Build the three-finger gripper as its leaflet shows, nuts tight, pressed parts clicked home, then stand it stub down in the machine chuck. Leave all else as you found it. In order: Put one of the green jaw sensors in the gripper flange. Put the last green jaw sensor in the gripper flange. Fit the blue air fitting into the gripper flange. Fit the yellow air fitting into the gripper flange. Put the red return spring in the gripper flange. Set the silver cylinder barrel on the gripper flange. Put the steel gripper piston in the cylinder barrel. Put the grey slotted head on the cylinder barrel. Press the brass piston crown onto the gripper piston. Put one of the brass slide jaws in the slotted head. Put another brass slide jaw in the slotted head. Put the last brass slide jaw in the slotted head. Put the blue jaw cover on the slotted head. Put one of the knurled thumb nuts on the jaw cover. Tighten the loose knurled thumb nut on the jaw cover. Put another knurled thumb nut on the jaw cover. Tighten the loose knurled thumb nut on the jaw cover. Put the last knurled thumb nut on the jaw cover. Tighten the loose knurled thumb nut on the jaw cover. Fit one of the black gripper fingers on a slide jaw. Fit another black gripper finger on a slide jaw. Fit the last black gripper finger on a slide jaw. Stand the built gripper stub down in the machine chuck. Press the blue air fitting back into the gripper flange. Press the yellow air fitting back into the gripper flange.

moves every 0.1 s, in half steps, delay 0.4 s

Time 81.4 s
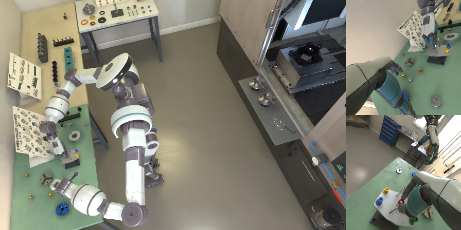C557 R280920440501600500531500405005t521541653i524577655m509555580e289861574 L303901369500600500595500470119t521514652i530370654m506370654e433839318

hold
R499502503499502503500
R499504503
R500506500
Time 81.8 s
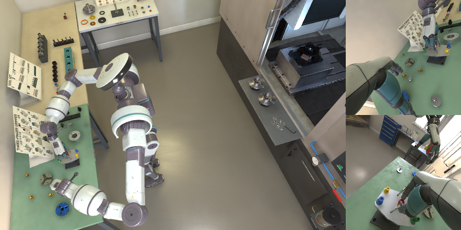C557 R280922440501600500531500405005t521541653i524577655m509555580e289862574 L303902369500600500595500470119t521514652i530370654m506370654e433839318

R499506498
R500508500
R500508500
R500506500
R500506500
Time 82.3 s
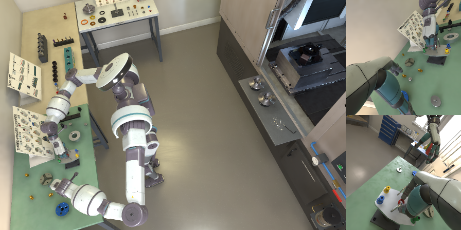C557 R280923440499600500530500405005t521541653i524577655m509555580e290862574 L304901369500600500595500470119t521514652i530370654m506370654e433839318

R500508500
R500508500
R500506500
hold
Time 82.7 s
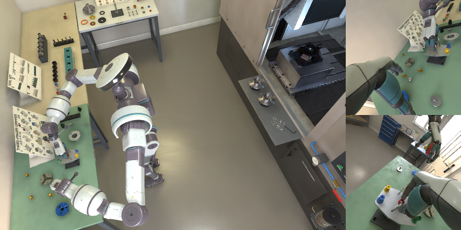C557 R280924440499600499531500405005t521541653i524577655m509555580e290863574 L303902369500600500595500470119t521514652i530370654m506370654e433839318

hold
hold
Rt501503499i500497499
Rt501500500i500499500
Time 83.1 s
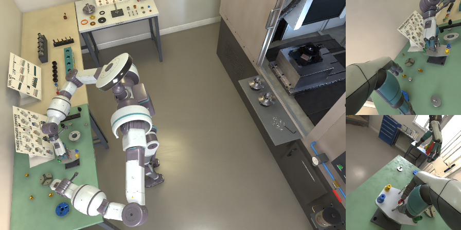C557 R280926440499600499531500405005t521541653i524577655m509555580e290864574 L303901369500600500595500470119t521514652i530370654m506370654e433839318

Rt500499500i500501500
Ri500501500
Rt500499500i500501500
Rt500499500i500501500
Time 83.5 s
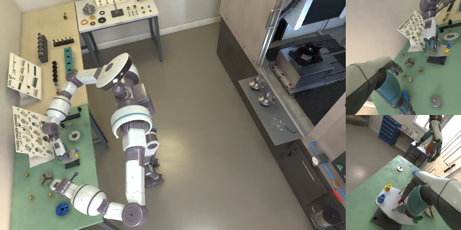C557 R280926440500600500531500405005t521541653i524577655m509555580e290864574 L303901369500600500595500470119t521514652i530370654m506370654e433839318

Rt500495500i500504500
Rt500496500
Rt500496500m500499505
Ri499501500m500500507
R500490500m500499509
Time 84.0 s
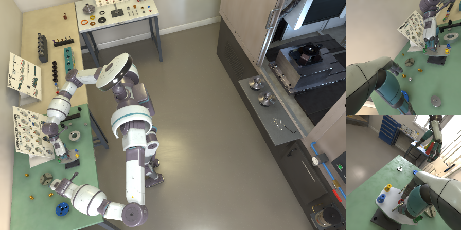C557 R280926440500600500531500405008t521538653i524579655m509555580e290864574 L304901369500600500595500470119t521514652i530370654m506370654e433839318

R500468500m500500503
R500440500m500500503e488468503
R500418500m499500503e484456502
R500414500
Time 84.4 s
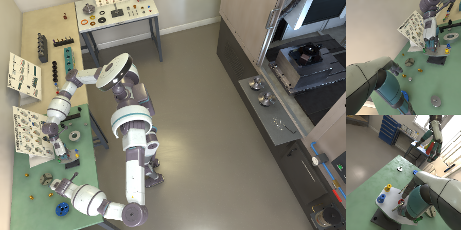C557 R280926440499600500531500405014t521534653i523582655m509554585e290864574 L304901369500600500595500470119t521514652i530370654m506370654e433839318

R502430499m500500503
R502456499
R498480501
hold
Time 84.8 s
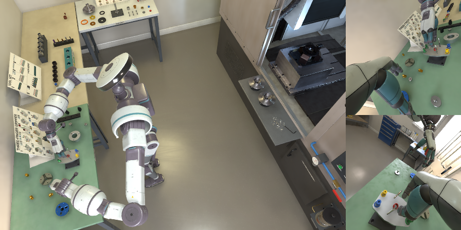C557 R279914440499600499530500405014t521534653i523582655m509554590e288858575 L303901369500600500595500470119t521514652i530370654m506370654e433839318

hold
hold
Rt500498500i500503500m500500501
Rt500489502i500514502m499502513
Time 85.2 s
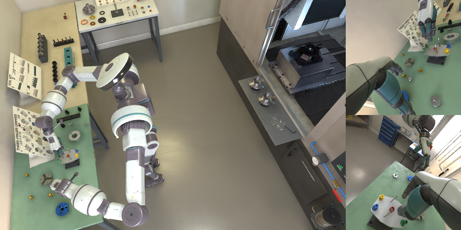C557 R280904440499600500530500405014t521534653i523582655m509554593e287854575 L304902369500600500595500470119t521514652i530370654m506370654e433839318

Rt500473502i500529502m498512538
Rt500462500i502538499m496547556
Rt500464497i505532497m497571546
Rt500477496i507519497m499562522
hold
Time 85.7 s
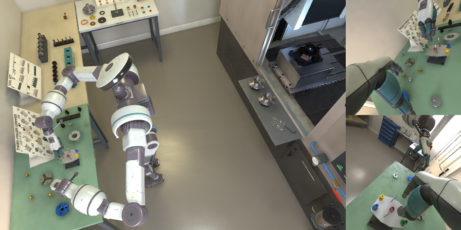C557 R280904440499600500530500405019t521531654i523587655m509554596e287854575 L304901369500600500595500470119t521514652i530370654m506370654e433839318

Rm501512499
hold
Rm500502500
hold
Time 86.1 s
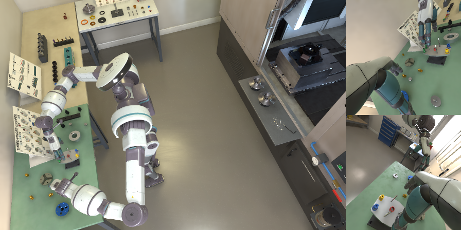C557 R280904440499600500530500405113t521490653i527628654m505619655e287854575 L303901369500600500595500470119t521514652i530370654m506370654e433839318

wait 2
R497500520500502500500t500504501i500498500m500497500
R493500546500508500500t500505502i500499500m500499500
R487500576500514500500t500508502i500498500m500498500
R486502598500516500500t500501501i500503499m500496500e537482593
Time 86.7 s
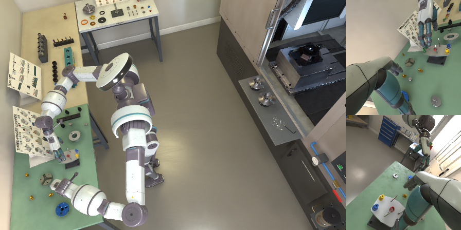C557 R280904440499600500530500405119t521487652i530628654m506631655e287854575 L303901369500600500595500470119t521514652i530370654m506370654e433839318

R485502607502518499500e545476601
R485502607501518497500i500504499e550476596
R483506604501518497500i500504499e552478593
R483514604502518499500e557480589
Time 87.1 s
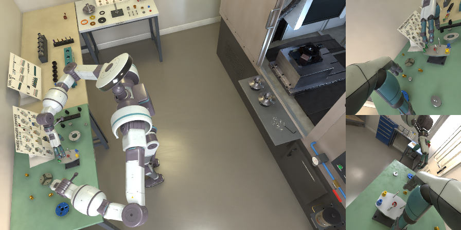C557 R278904449499600500525500403114t521491653i530621656m506629655e290853584 L303902368500600500595500470119t521514652i530370654m506370654e433839318

R484532595500516500500e557486576
R486554583500512500500e550494560
R493582557e535512533
R495594530502502499500e519524510
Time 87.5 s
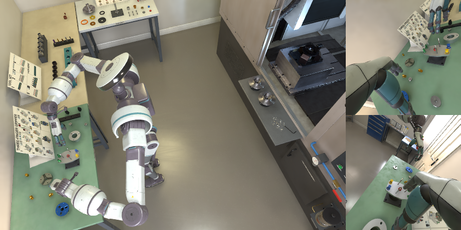C557 R275905472500600500512500401114t521490653i530623656m506625654e301848605 L304901369500600500595500470119t521514652i530370654m506370654e433839318

R496590510
R499580503
R502558499
R500538500
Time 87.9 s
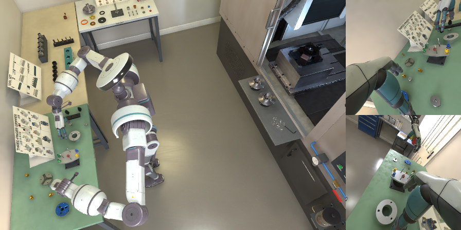C557 R273916489500600500504500400115t521490653i530625655m506625654e311847618 L304902369500600500595500470119t521514652i530370654m506370654e433839318

R500518500
hold
hold
R510506498
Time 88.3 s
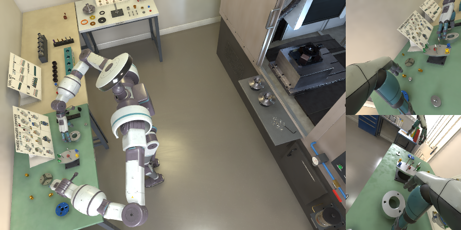C557 R272933490501600500503500400115t521490653i530625655m506625654e312853616 L303902369500600500595500470119t521514652i530370654m506370654e433839318

R519514499
R523520499499502503500
R521522498
R517524500
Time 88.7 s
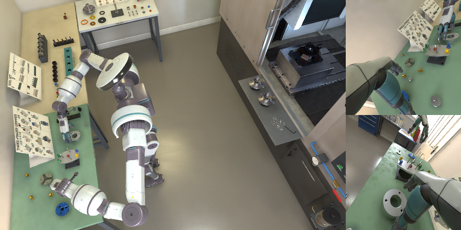C557 R272935490500600500503500400115t521490653i530625655m506625654e312854616 L304901369500600500595500470119t521514652i530370654m506370654e433839318

R508522499
R504518499
R500512500
hold
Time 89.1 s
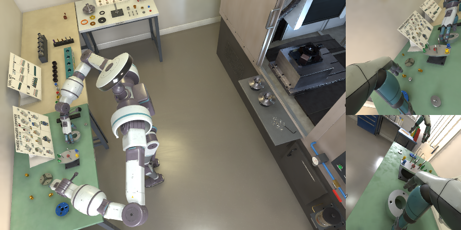C557 R276938490499600500502500400115t521490653i530625655m506625654e314856617 L304901369500600500595500470119t521514652i530370654m506370654e433839318

R500502500
hold
hold
Rt500502500i500501499m500498500
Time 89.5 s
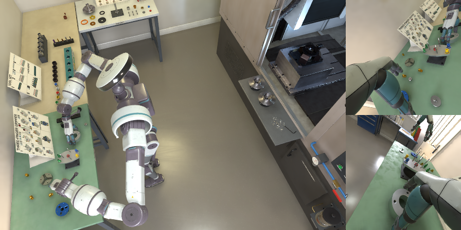C557 R278942489499600500502500400115t521490653i530625655m506625654e314857616 L303902369500600500595500470119t521514652i530370654m506370654e433839318

Rt500506500i500498499m500495500
Rm500495500
Rt500505500i500501499m500495500
Rt500505500i500508498m500495500
Rt500505500m500495500
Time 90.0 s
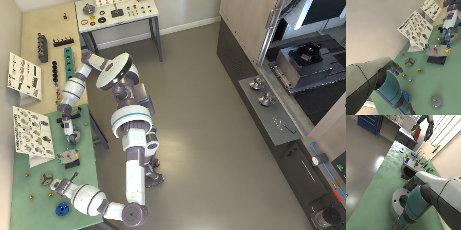C557 R278943489499600500502500400112t521492653i530624655m506624654e314858616 L303901369500600500595500470119t521514652i530370654m506370654e433839318

Rt500505500m500495500
Rt500505500m500495500
Rt500505500m500495500
Rt500505500m500495500
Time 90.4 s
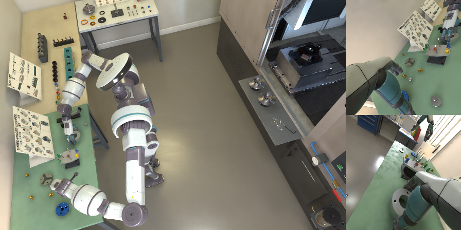C557 R278943489499600500502500400101t521499653i529622656m506617654e314858616 L304901369500600500595500470119t521514652i530370654m506370654e433839318

Rt500501500m499500500
Rt500506501i500497501m500498500
Rt500513501i500493502m500496500
Rt500518500i500490502m500494499
Ri500492502
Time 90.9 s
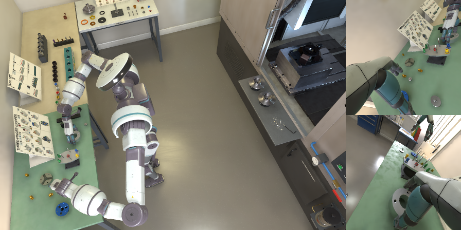C557 R278943490499600500502500400095t522504653i529627655m506612655e314858616 L303901369500600500595500470119t521514652i530370654m506370654e433839318

Rm501491500
Ri500497501m501489500
R500496500i500495501
R500490500
R500474500
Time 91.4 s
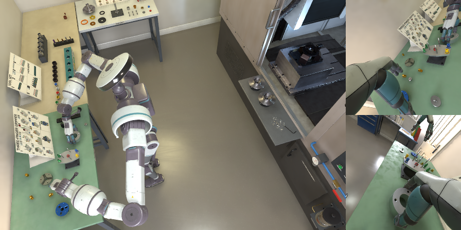C557 R278943490499600500502500400088t522508654i529619657m505614654e314858616 L303901369500600500595500470119t521514652i530370654m506370654e433839318

R500456500
R500428500e494466511
R502404499e493458514
R500392496e492458512
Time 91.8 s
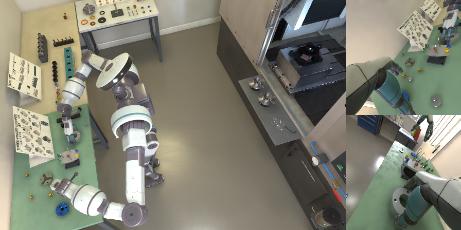C557 R278942490499600500502500400088t522508654i530618657m506613655e314857616 L303902369500600500595500470119t521514652i530370654m506370654e433839318

R502394488e489464504
R500406474499494498500e480476487
R501422459499488498500e468488470
R501442450499478498500e458498454
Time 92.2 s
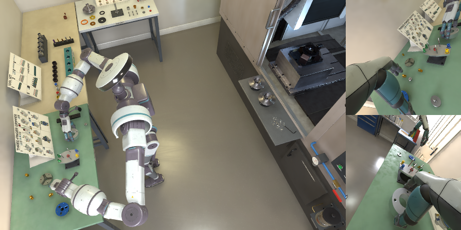C557 R278928490499600500502500400087t522508654i530618657m505613655e314851619 L303901369500600500595500470119t521514652i530370654m506370654e433839318

R504462447501468497500e452506444
R503476443502464499500e451512436
R502482441500464500500e453512431
R504488440500466500500e454512428
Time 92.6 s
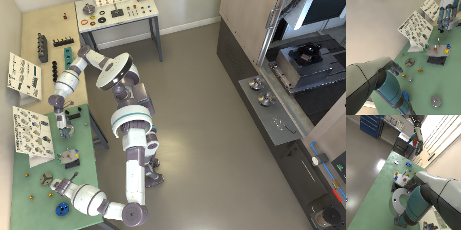C557 R278909485499600499506499400087t522508654i530618657m505613655e310846617 L304901369500600499595500470119t521514652i530370654m506370654e433839318

R506490439500466500500e457512425
R506492439500464500500t498514499i500498500e458512422
R503490438500464500500e462508421
R504492440500466500500e463508418
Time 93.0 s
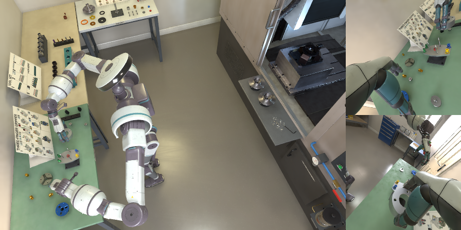C557 R278903473500600500531500405087t522508654i530618657m506613655e300848604 L303901369500600499595500470119t521514652i530370654m506370654e433839318

R504490440500466500500e465506417
R504494440500464500500e468504414
R504494440500466500500e471502412
R504502445500474500500e479504422
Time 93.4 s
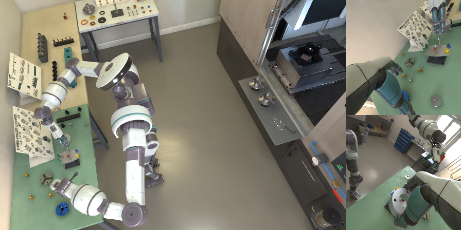C557 R279902460500600500554500416087t521508653i530617657m506614655e291851588 L303902369500600499595499470119t521514652i530370654m506370654e433839318

R505514453500482500500e485508437
R503520469500490500500
R501522487
R501514497
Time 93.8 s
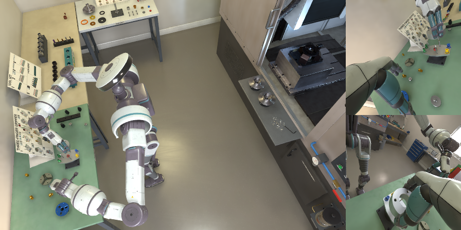C557 R280901448500600500574500433087t521508653i530617657m505614655e284852570 L303901369500600499595500470119t521514652i530370654m506370654e433839318

hold
hold
R500498500
hold
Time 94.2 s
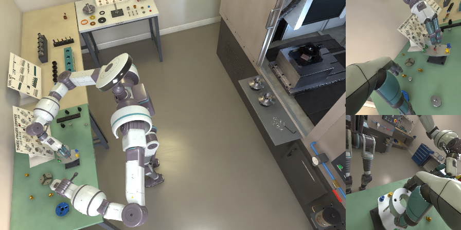C557 R280904441501600500580500440087t521508653i530617657m505614655e282854561 L303902368500600500595500470119t521514652i530370654m506370654e433839318

R496500501502502499500
R495500504504504499500
R495500504505504496500
R497498503505504496500
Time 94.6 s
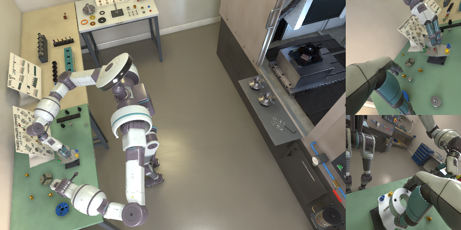C557 R281906441500600500580500440087t521508653i530617657m505614655e283854561 L303901369500600500595500470119t521514652i530370654m506370654e433839318

R498500501
R500502500t500514500i499499500m501489499
R500504500
R500504500
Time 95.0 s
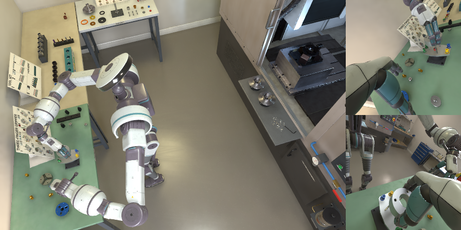C557 R280906441502600503578500438087t521508653i530617657m505614655e282854560 L303901369500600500595500470119t521514652i530370654m506370654e433839318

R500506500
R500506500
R500506500
R500508500
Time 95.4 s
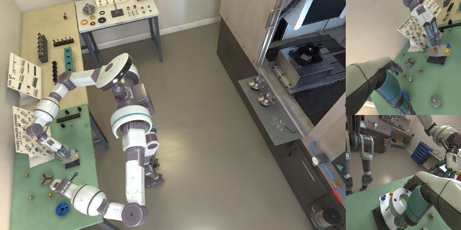C557 R279907441503600504578500437087t521508653i529617657m506614655e282855560 L303902369500600500595500470119t521514652i530370654m506370654e433839318

R500510500
R500508500
R500508500
R500508500
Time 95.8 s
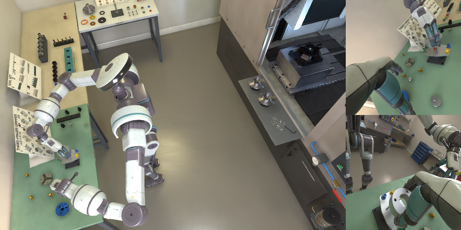C557 R279909441503600504578500437087t522509653i529617657m506614655e283855560 L303902369500600500595500470119t521514652i530370654m506370654e433839318

R503510501
R502508499
R500508500
R500508500
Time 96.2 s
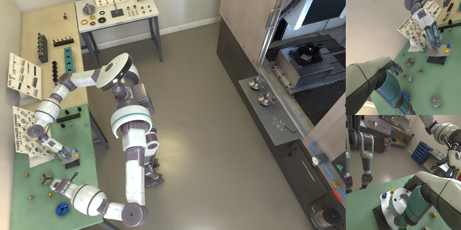C557 R279911441503600504578500437087t522509653i529617657m506614655e283857560 L303901369500600500595500470119t521514652i530370654m506370654e433839318

R501510502
R501510502
R500510500
R500510500e500498500
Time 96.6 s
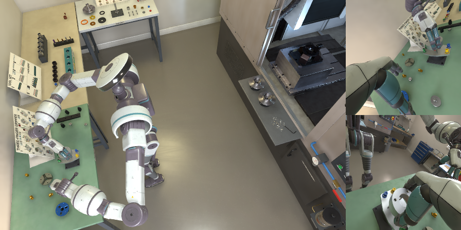C557 R279914441503600504578500437087t522509653i529617657m506614655e284858559 L303902369500600500595500470119t521514652i530370654m506370654e433839318

R500510500
R500508500
R502510499
R500508500
